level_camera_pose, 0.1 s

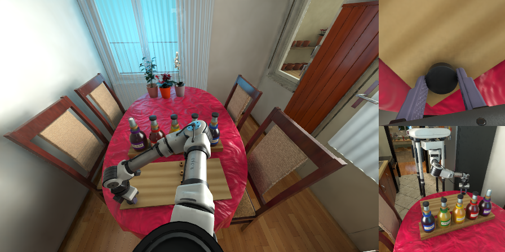R -291 682 247, 0 100 1, 93 1 -35, 42. Base. Head -11 40. Camera 1469, 0 64 77, 100 0 0
R427670312500600501593501465042 B500500500 E500500

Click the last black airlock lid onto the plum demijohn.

R427662316500600501594501465020
